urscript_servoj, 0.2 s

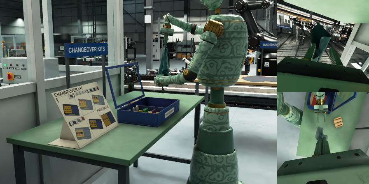R joints 98 53 -78 103 143 -110 157, 439 -214 494, 4 31 -95, 93 34 15, 2. L joints 22 6 -41 68 123 -51 -84, 437 -98 201, 20 -97 -10, 98 20 0, 46. Torso joints 518. Base. Camera -100 2101 504, 31 -93 -17, -95 -32 -1
servoj([1.7128, 0.9329, -1.3643, 1.8009, 2.4967, -1.9164, 2.7401]) # right
rq_move(250) # right
servoj([0.3880, 0.1126, -0.7149, 1.1932, 2.1432, -0.8821, -1.4648]) # left
rq_move(148) # left
set_torso([0.518])
set_base([0.000, 0.000, 0.0000])

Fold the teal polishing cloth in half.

servoj([1.7158, 0.9310, -1.3650, 1.8024, 2.4997, -1.9166, 2.7438]) # right
rq_move(255) # right
servoj([0.3897, 0.1057, -0.7085, 1.1797, 2.1573, -0.8928, -1.4716]) # left
